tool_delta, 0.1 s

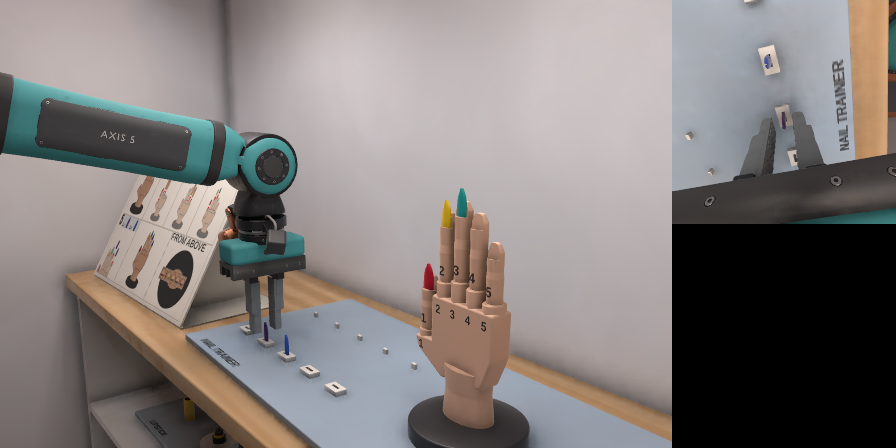R -106 316 902, 0 100 0, -85 0 -53, 20. Camera 363, 0 19 98, 100 2 0

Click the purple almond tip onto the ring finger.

R499500500500500500480
